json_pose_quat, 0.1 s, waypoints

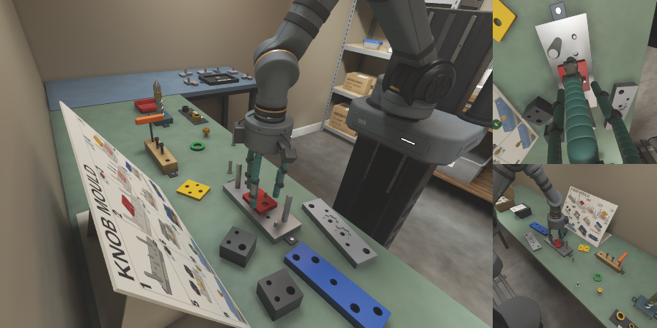R 504 -38 869, 0 1 -100, -87 -50 0, 66. Base. Camera 833 315 1266, -52 -66 -55, -81 58 7
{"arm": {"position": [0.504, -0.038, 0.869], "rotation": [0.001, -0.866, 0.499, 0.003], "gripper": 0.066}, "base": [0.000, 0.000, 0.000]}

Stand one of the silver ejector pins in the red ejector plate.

{"arm": {"position": [0.483, -0.064, 0.894], "rotation": [-0.002, -0.867, 0.499, 0.003], "gripper": 0.030}}
